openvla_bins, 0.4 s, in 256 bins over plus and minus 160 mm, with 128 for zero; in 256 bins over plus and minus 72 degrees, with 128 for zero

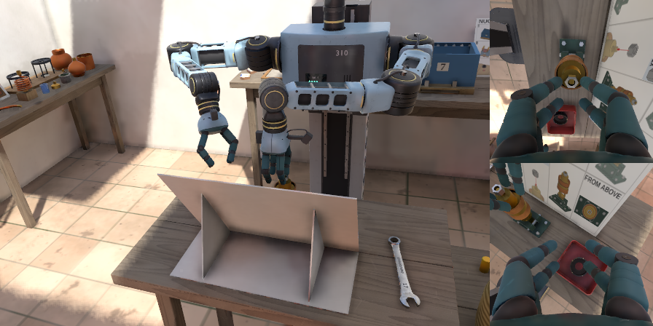R -68 -9 1128, 22 97 -8, -96 20 -19, 39, tips 19 -28 131, 19 28 131, -19 27 131, -19 -27 131. L 85 31 1053, 9 86 50, -30 50 -81, 24, tips 19 20 132, 19 -21 131, -19 -20 131, -19 20 131. Base. Camera 1503, -9 -86 -50

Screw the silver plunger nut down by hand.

128 128 128 128 128 128 89 128 128 128 128 128 128 128 128 128 128 128 128 132 133 117 120 50 83 56 128 128 128 128 128 128 128 128 128 128 128 128 128 128 128
